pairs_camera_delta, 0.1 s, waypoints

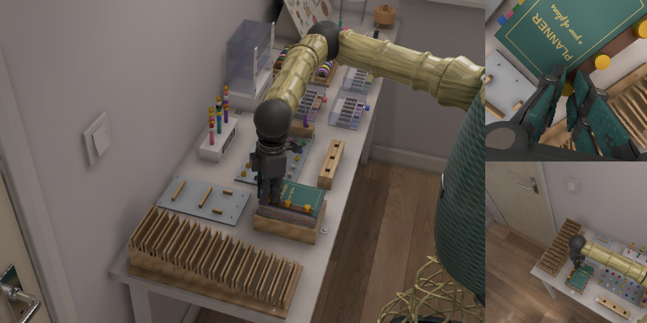R 65 82 1428, -1 77 63, 23 62 -75, 13. Base. Camera 1091, 1 -77 -64

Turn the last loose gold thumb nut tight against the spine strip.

position x=+0 y=+0 z=+0 rotation rx=-0.2 ry=+11.6 rz=+9.5 grip=-13 | base forward=+1 left=+0 turn_left=+0.0
